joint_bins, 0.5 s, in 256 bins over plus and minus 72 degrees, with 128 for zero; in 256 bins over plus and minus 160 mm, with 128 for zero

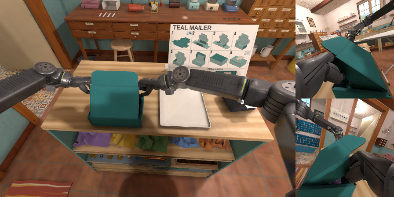R joints 77 32 -96 87 137 -28 -36, 516 41 928, -24 52 -82, 51 79 34, 0, tips -1 38 100, 18 38 103, 6 43 105, -9 36 47, -18 35 42. L joints 69 55 -82 74 146 -65 -61, 522 213 930, -28 -49 -83, -46 82 -34, 0, tips -1 -38 100, 18 -35 103, 6 -43 104, -9 -36 47, -18 -35 43. Torso joints 714. Base. Head 0 50. Camera 131 -1 1379, 64 0 -77, 0 -100 0

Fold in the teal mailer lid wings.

128 128 128 128 128 128 128 0 127 125 132 128 129 129 128 130 130 128 128 128 128 128 128 128 128 128 128 128 128 128 0 126 131 132 128 127 128 129 126 130 128 128 128 128 128 128 128 128 128 128 128 128
